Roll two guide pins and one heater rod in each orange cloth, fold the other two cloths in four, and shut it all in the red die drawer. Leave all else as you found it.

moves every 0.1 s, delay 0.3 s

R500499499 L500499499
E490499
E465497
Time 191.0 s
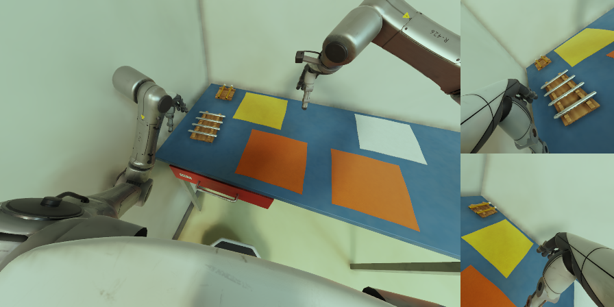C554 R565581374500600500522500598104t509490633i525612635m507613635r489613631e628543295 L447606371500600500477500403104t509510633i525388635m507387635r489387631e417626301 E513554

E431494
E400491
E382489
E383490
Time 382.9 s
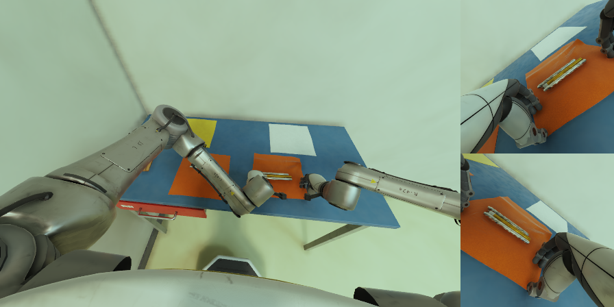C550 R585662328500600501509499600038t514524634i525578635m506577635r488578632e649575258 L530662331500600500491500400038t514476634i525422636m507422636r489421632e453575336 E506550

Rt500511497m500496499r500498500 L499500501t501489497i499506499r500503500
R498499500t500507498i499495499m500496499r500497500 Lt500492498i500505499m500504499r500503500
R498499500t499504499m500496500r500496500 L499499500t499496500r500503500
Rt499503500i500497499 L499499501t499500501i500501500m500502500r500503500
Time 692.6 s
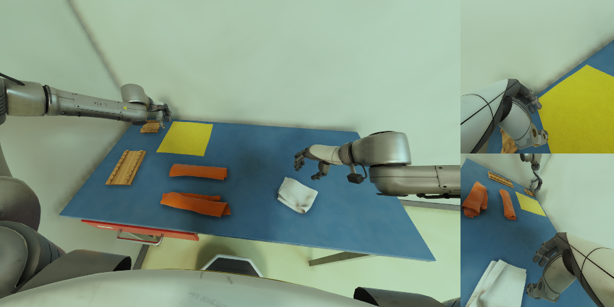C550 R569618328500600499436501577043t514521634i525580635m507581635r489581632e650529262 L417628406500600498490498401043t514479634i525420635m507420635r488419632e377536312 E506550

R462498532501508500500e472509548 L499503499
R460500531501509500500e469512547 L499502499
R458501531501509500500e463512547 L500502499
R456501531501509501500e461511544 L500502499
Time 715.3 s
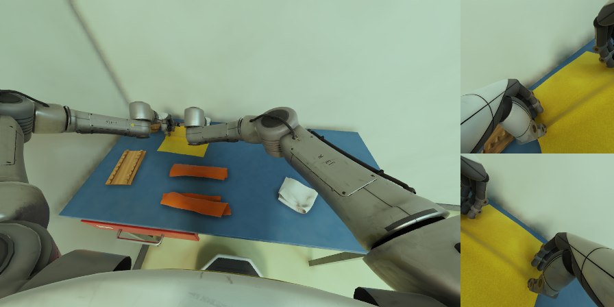C550 R466644399500600502514498599023t515530634i525570635m506570635r489570631e533568322 L418645407501600502486502401021t516468634i525430635m507431635r488430632e378549313 E506550

R501502499 L501502498
R501501499
hold
Lt500502501
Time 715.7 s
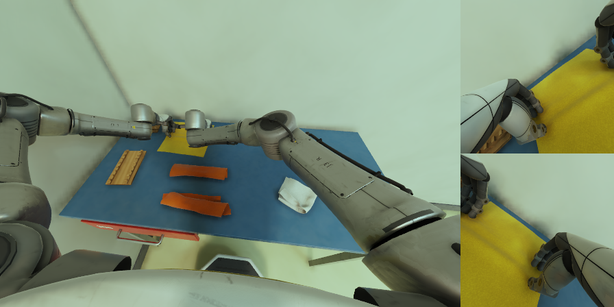C550 R466647399500600502513498599021t516532634i525569635m506570635r489570631e533570321 L418647408501600502486502401021t516468634i525430635m507431635r488430632e378551313 E506550

hold
Ri500499500m500498500r500498500 Lt500501501i500501500m500501500r500501500
Rt500502500m500499500r500496500 Lt500498500r500504500
Rt500507498i500496499m500498499r500495500 Lt500493498i499505499m500502500r500506500
Rt501513497i499494498m500497499r500496500 Lt501487496i499507498m500504499
Rt501513497i499493498m500497499 Lt501487496i499507498
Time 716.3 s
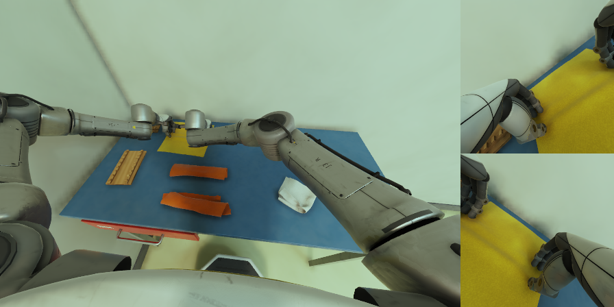C550 R466647399500600502514498599022t515532634i525569635m506570635r489570631e532570321 L418647408501600502486502401021t516467634i525430635m507431635r488430632e378551314 E506550

Rt500508498 Lt500491497
Rt499504499m500498500r500498500 Lt499496499i500503499m500501500r500501500
Rt499503499i500498500m500498500 Lt499498500
Rt499503499r500498500 Lt499498500m500501500r500501500
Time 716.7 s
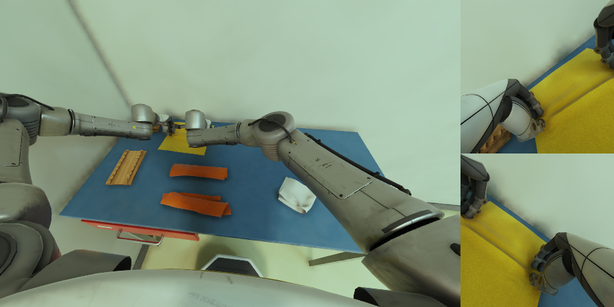C550 R466647399500600502514498599007t517542632i524564634m506566634r489565631e532570321 L418647408501600502486502401005t518457631i524437634m507435634r488436632e378552314 E506550

Rt499503499i500497500m500498500r500498500 Lt499498500i500503500m500501500r500502500
Rt499503499 Lt499498499
Rt499504499i500497499m500498500 Lt499497499m500502500
Rt499504499i500497499r500499500 Lt499497499i500504499r500502500
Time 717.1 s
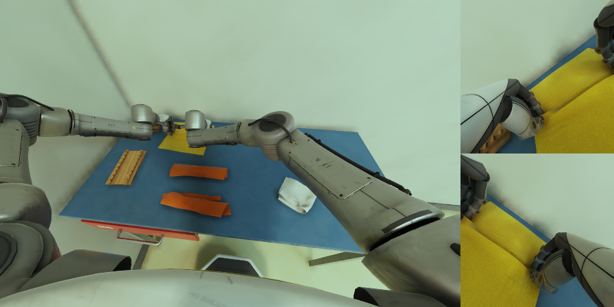C550 R466647399501600502513498599002t518545631i524562634m506564634r489563631e532570321 L418647408501600502486502401001t518454631i524438633m507436634r488437632e378552313 E506550

Rt499504499m500498500r500499500 Lt499496499
Rt499504499i500496499r500498500 Lt499496499
Rt499505499 Lt499496499i499504499m500502500
Rt500505499m500498499 Lt499496499
Rt500505498i499496499m500497499r500499500 Lt499496499r500501500
Rt500505498i499495499r500499500 Lt500495499i499505499
Rt500505498 Lt500495498m500502499
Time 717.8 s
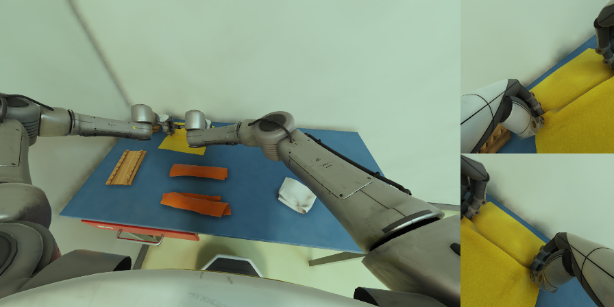C550 R466647399500600502513498599000t518546632i525561634m506562634r489559631e532570321 L418647408501600502486502401000t518454631i524439634m507438634r488440632e378552314 E506550

Rt500506498 Lt500495498r500501500
Rt500506498r500499500 L500501499t500494498i500506498m500503499
R501499498t500506498 L500499499t500494498
R501496498t500506498i499495498 L500496499t500494498
R501493498t500507498m500497499 L501494499t500494498r500501500
R502492498t500507498 L501492498t500494498
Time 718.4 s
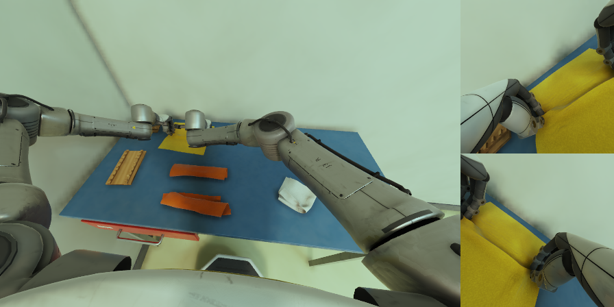C550 R466647399500600502513498599000t518545632i525560634m506561634r489558631e532570321 L418647408501600502486502401000t518454632i524439635m507439634r489442632e378552314 E506550

R502492498t500507498 L501492498t500493498
R501492498t500507498i499494498 L501492498t500494498
R501492498t500507498r500499500 L501492499t500494498
R501492499t500507498 L501492499t500494498
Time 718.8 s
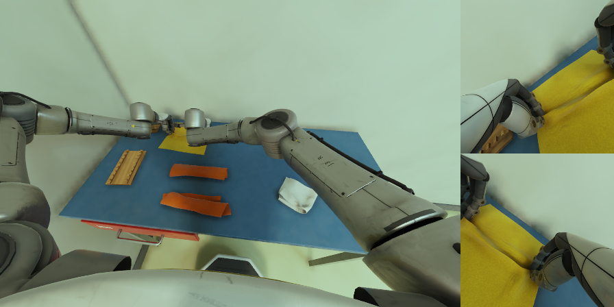C550 R466645399500600502514498599000t518546632i524561635m507560634r489558631e533569321 L418645407501600502486502401000t518454632i525440635m507440634r489442632e378550313 E506550

R501494499t500507498i499493498 L502494499t500494498
Rt500507497m500497499r500499500 Lt500494498
R502498498t500507497 Lt500494498m500502500
Rt500508497i499492497 Lt500494498
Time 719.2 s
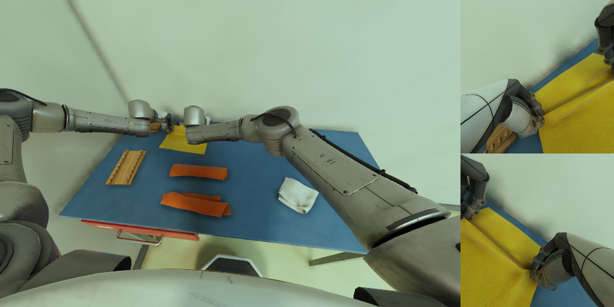C550 R466642399500600502513498599000t518547632i525561635m507560634r489557631e534567322 L418642407501600502486502401000t518454632i525439635m507440634r489443632e377548313 E506550

Rt500508497 Lt500493498
Rt500508497 Lt500493498i499506498r500501500
R501495498t500508497e495497499 L501495498t500493498
R501489498t500508497e498492500 L501489498t500493497i499507498m499503499
R501484499t500508497 L500484499t500493497r500501500
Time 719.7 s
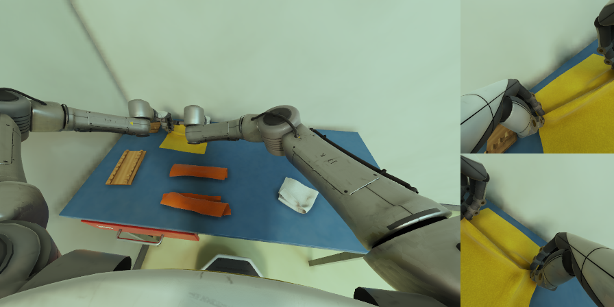C550 R466642399500600502514498599000t518546632i525560635m507560634r489556631e534567322 L418642408501600502486502401000t518454632i525439635m507440634r489443632e377548313 E506550

R502483499t500508497 L500483499t500493497
R501483498t500508497 L501483499t500492497
R501483499t500508497 L501484498t500492497
R502483500t500508497 L501483498t500492497
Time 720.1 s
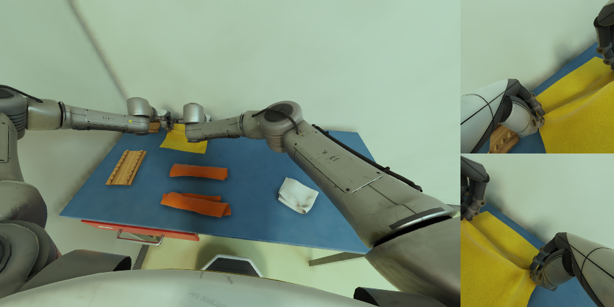C550 R466638399500600502514498599000t518546632i525560635m507560634r489556631e535564323 L418639407501600502486502401000t518453632i525439635m506441634r489444632e377545312 E506550

R502484499t500508497 L501483498t500492497
R502484499t500508497 L501483499t500492497e504486502
R502483499t500508497 L501483499t500492497e505486503
R503481500499500500500t500508497 L502481499499500501500t500492497e505487503
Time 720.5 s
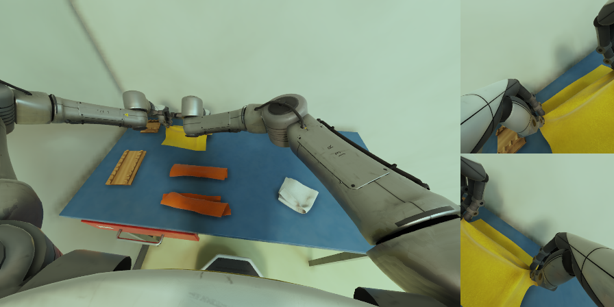C550 R466632399500600502514498599000t518546632i525560635m507560634r489556631e536560324 L418632407501600502487502401000t518454632i525440635m506441634r489444632e376541311 E506550

R504479501t500508497 L504480499t500492497
R506479501t500508497 L506478499498500501500t500492497
R508479501t500508497e502486502 L507479499t500492497
R510482502499500501500t500508497e504489502 L509481500499500500500t500492497
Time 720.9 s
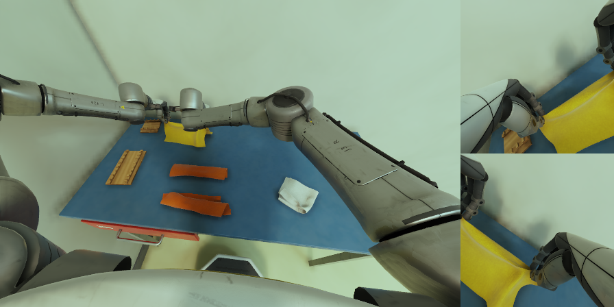C550 R466625400500600501513498599000t518546632i525560635m507560634r489556631e538555325 L418625408501600501486502401000t518454632i525440635m506441634r489444632e377534311 E506550

R511486502t500508497e505493502 L510485500499500500500t500492497
R511492502t500508497 L512490501t500492497
R512495503t500508497 L512496501499499501500t500492497
R514498503t500508497 L514498501t500492497
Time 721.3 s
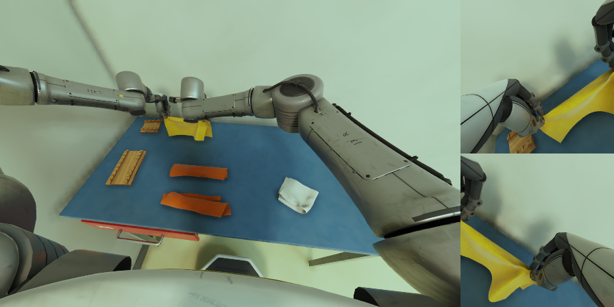C550 R469617401500600501514499599000t518546632i525560635m507560634r489556631e541549326 L420617408500600500487500401000t518454632i525440635m506441634r489444632e378529311 E506550

R518499502t500508497 L517499501t500492497
R520499502500499500500t500508497 L520498501t500492497
R522499503t500508497 L522498501t500492497
R524499503t500508497 L524499501t500492497e514500512
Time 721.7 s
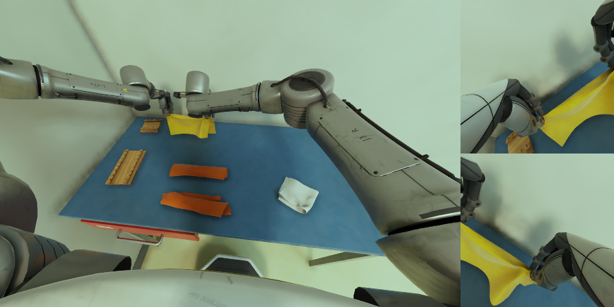C550 R474614403500600500514500599000t518546632i525560635m507560634r489556631e545547327 L425614409500600498487498401000t518454632i525440635m506441634r489444632e381527313 E506550

R527499503t500508497 L525499502500499500500t500492497
R529499503t500508497 L528499503t500492497
R531499504499499500500t500508497 L531499503t500492497
R533498504t500508497e522498501 L533499503t500492497
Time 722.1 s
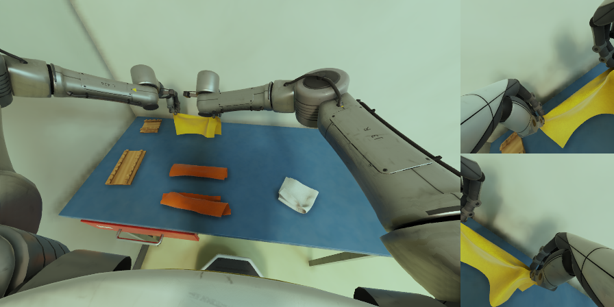C550 R482614404500600500513500599000t518546632i525560635m507560634r489556631e553547328 L434615410500600498487498401000t518454632i525440635m506441634r489444632e385528317 E506550

R534499504t500508497e523497500 L535498503501499500500t500492497
R537499504t500508497e524498498 L537498503t500492497
R539498504t500508497 L538498504t500492497
R541498504500499500500t500508497 L541499505t500492497
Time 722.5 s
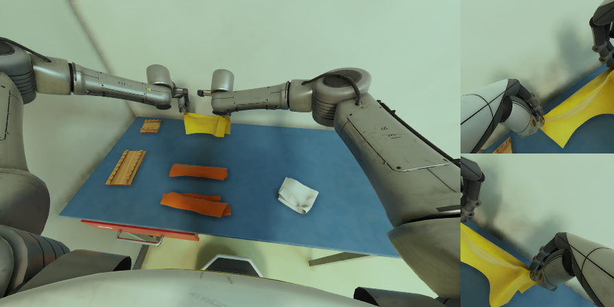C550 R495614407500600500512500599000t518546632i525560635m507560634r489556631e564546328 L446615412500600498488498401000t518454632i525440635m506441634r489444632e391529322 E506550

R543500505t500508497 L543500504t500492497e533505517
R545499505t500508497 L545499505t500492497e537504517
R546499505t500508497 L546498505501499500500t500492497e539505516
R548499505t500508497 L548498505t500492497e541507515
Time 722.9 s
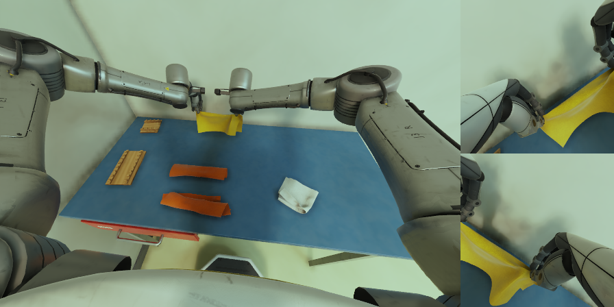C550 R511614409500600500511500599000t518546632i525560635m507560634r489556631e577545327 L462615414500600498489498401000t518454632i525440635m506441634r489444632e402531329 E506550

R550499505t500508497 L549498505t500492497e545509515
R538499504501499500500t500508497 L538498503t500492497
R517499501t500508497 L518499500t500492497
R502498499t500508497 Lt500492497
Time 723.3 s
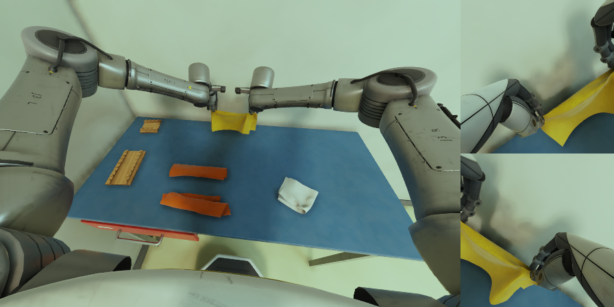C551 R533615412500600500511500599000t518546632i525560635m507560634r489556631e594544322 L484615418500600498490498401000t518454632i525440635m506441634r489444632e421533336 E506550

Rt500508497 L496499499500500499500t500492497
Rt500508497 Lt500492497
Rt500508497 Lt500492497
Rt500508497 Lt500492497
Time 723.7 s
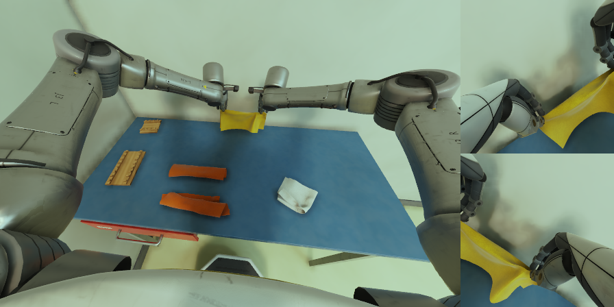C551 R540615413499600500510500600000t518546632i525560635m507560634r489556631e596544321 L491615418500600499490499401000t518454632i525440635m506441634r489444632e424533337 E506550

Rt500508497 Lt500492497
R499500498t500508497 Lt500492497
Rt500508497 Lt500492497
Rt500508497 Lt500492497
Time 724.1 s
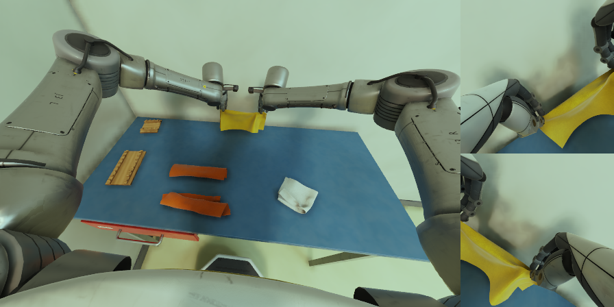C551 R540615414500600500510500599000t518546632i525560635m507560634r489556631e596544321 L491615419500600498490498401000t518454632i525440635m506441634r489444632e424534337 E506550

Rt500508497 Lt500492497
Rt500508497 Lt500492497
Rt500508497 Lt500492497
Rt500508497 Lt500492497
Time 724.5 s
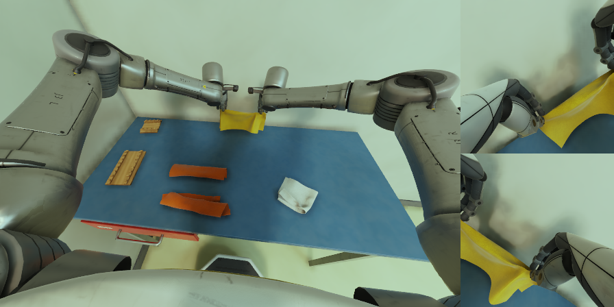C551 R540615413500600500510500599000t518546632i525560635m507560634r489556631e596545321 L491615419500600498490498401000t518454632i525440635m506441634r489444632e424534337 E506550

Rt500508497 Lt500492497
Rt500508497 Lt500492497
Rt500508497 Lt500492497
Rt500508497 Lt500492497
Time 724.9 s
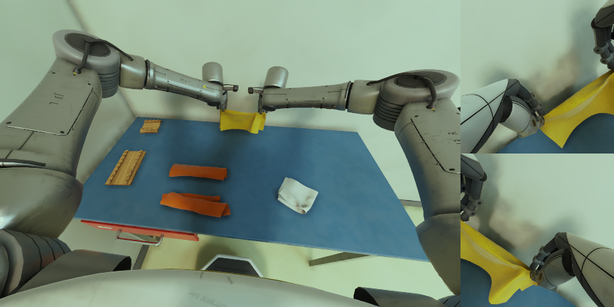C551 R540615413500600500510500599000t518546632i525560635m507560634r489556631e596545321 L491615419500600498490498401000t518454632i525440635m506441634r489444632e424534337 E506550

Rt500508497 Lt500492497
Rt500508497 Lt500492497
Rt500508497 Lt500492497
Rt500508497 Lt500492497
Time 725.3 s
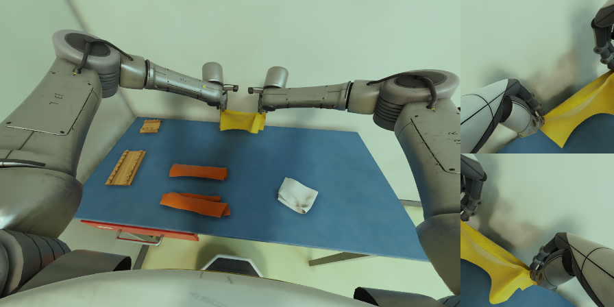C551 R540615413500600500510500599000t518546632i525560635m507560634r489556631e596545321 L491615419500600498490498401000t518454632i525440635m506441634r489444632e424534337 E506550

R500501497t500508497 L500501497t500492497
R500506493501500500500t500508497 L499506493502500500500t500492497
R500509489503500500500t500508497 L498510489503500500500t500492497
R500510488504500499500t500508497 L498511488504500500500t500492497
R500510487504500499500t500508497 L498510487504500499500t500492497
R499510486504500500500t500508497e506508497 L498509487504500499500t500492497
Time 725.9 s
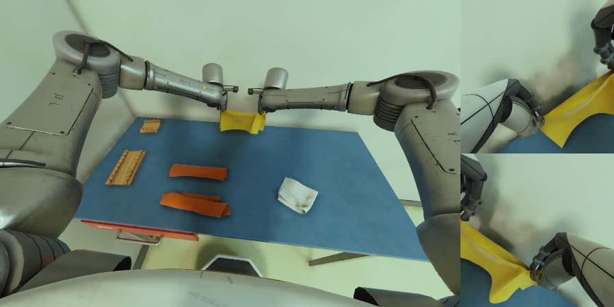C551 R539616412500600501510499599000t518546632i525560635m507560634r489556631e597546321 L491616418500600499490499401000t518454632i525440635m506441634r489444632e423534337 E506550

R499508486504500500500t500508497 L498509486504500499500t500492497
R499508486504500500500t500508497 L499508486504500499500t500492497
R499509486504500499500t500508497 L498508486504500499500t500492497
R498508486504500499500t500508497 L499508486505500500500t500492497
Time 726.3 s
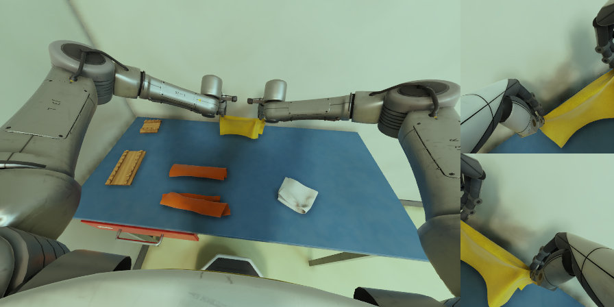C550 R539621407501600508510492599000t518546632i525560635m507560634r489556631e602549319 L490621412501600506490506401000t518454632i525440635m506441634r489444632e417539336 E506550

R498509485504500500500t500508497 L499509486504500500500t500492497e495511499
R499509486504500500500t500508497 L499509486504500499500t500492497e495509499
R499509486504500500500t500508497 L499509486503500499500t500492497
R499509486503500500500t500508497 L498509486503500500500t500492497
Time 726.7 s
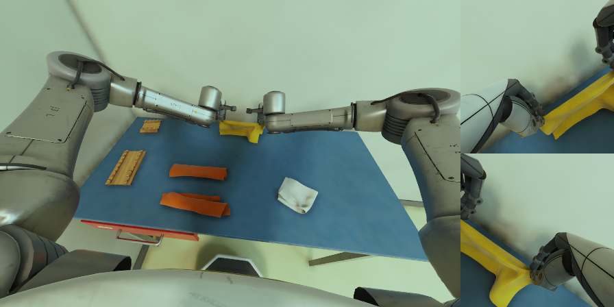C550 R539624403502599513510487599000t518546632i525560635m507560634r489556631e604553317 L490624408501599512490512401000t518454632i525440635m506441634r489444632e414543335 E506550

R499509487503500499500t500508497 L498509487503500500500t500492497
R499509487503500499500t500508497 L498509487504500499500t500492497
R498509487503500500500t500508497e501510498 L498509487504500499500t500492497
R499509486504500500500t500508497e502511497 L499509486503500500500t500492497
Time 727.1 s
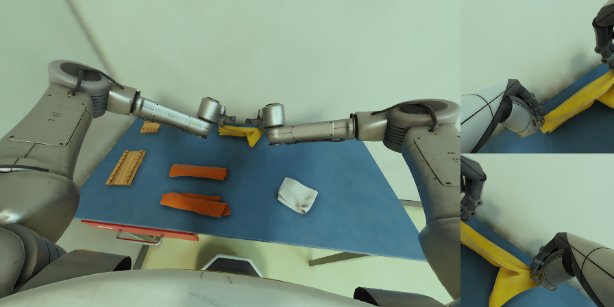C550 R538629397501598519510481598000t518546632i525560635m507560634r489556631e607558315 L489629403502599517490517402000t518453632i525440635m506441634r489444632e411546334 E506550

R499508487504500500500t500508497e502511497 L499509486503500500500t500492497
R499509486503500500500t500508497e501512497 L499510486503500500500t500492497
R499508489502500499500t500508497e500510498 L499508489503500500500t500492497
Rt500508497e498505500 Lt500492497
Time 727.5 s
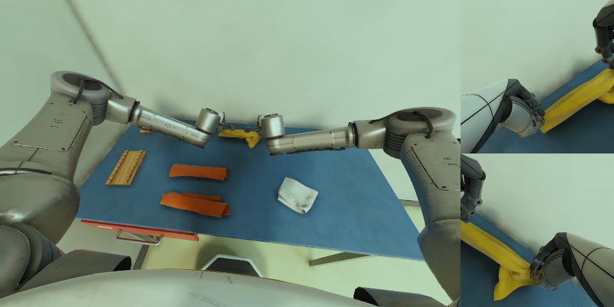C550 R538633392502597525510475596000t518546632i525560635m507560634r489556631e609563313 L489633397503597523490523403000t518453632i525440635m506441634r489444632e408553333 E506550

R500501498t500508497 Lt500492497
Rt500508497 L500499499t500492497
Rt500508497 Lt500492497
Rt500508497 Lt500492497
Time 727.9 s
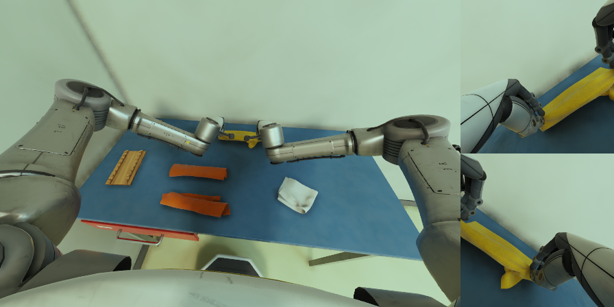C550 R537636389503596527510473596000t518546632i525560635m507560634r489556631e609565313 L488636394503597526490526404000t518453632i525440635m506441634r489444632e407555333 E506550

Rt500508497 Lt500492497
R499498499t500508497 Lt500492497
Rt500508497 Lt500492497
Rt500508497 Lt500492497
Rt500508497 Lt500492497
Rt500508497 Lt500492497
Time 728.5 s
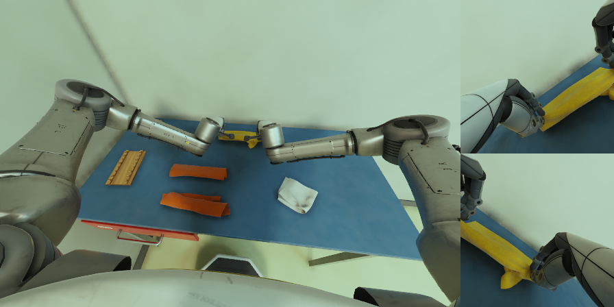C550 R537636389503596527510473596000t518546632i525560635m507560634r489556631e609565313 L488636394503597526490526404000t518453632i525440635m506441634r489444632e407555333 E506550

R500498498t500508497 L500498498t500492497
R500492495499500500500t500508497 L500492495498500500500t500492497
R501486492497500501500t500508497 L500486492496500500500t500492497
R501483490495500501500t500508497 L500482489495500500500t500492497
R500482488494500501500t500508497 L500482488495500501500t500492497e500481501
R500482488494500500500t500508497 L501483489495500501500t500492497e501479502
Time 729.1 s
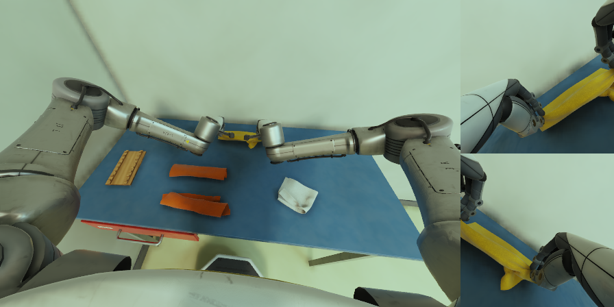C550 R537634387503597526510474596000t518546632i525560635m507560634r489556631e610564313 L488634393503597524490524403000t518453632i525440635m506441634r489444632e407554332 E506550

R500483488495500500500t500508497e502482501 L501483489495500501500t500492497
R501483488495500500500t500508497e503481500 L501483487494500501500t500492497
R501483487495500501500t500508497 L501483487495500501500t500492497
R501483486495500501500t500508497 L502483486495500501500t500492497
